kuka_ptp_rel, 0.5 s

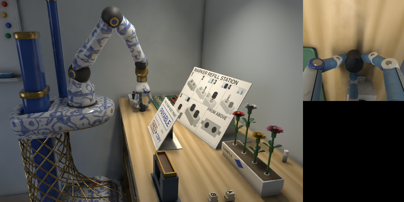R joints 40 34 56 132 -49 38 -101, 393 48 29, 0 -1 -100, -90 43 0, 31, tips 0 -24 146, 22 13 146, -19 11 145. Torso joints 492. Base. Camera 198 -1238 488, 18 93 -31, 98 -19 0

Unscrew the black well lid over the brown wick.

PTP_REL {A1 -0.87, A2 -0.19, A3 -0.96, A4 0.03, A5 0.11, A6 -0.49, A7 2.35}
GRIP(35.7)
SET_thumb({thumb_x -1.0, thumb_y -20.6, thumb_z 8.1})
SET_index({index_x 22.7, index_y 15.6, index_z 12.2})
SET_middle({middle_x -19.4, middle_y 10.0, middle_z 8.8})
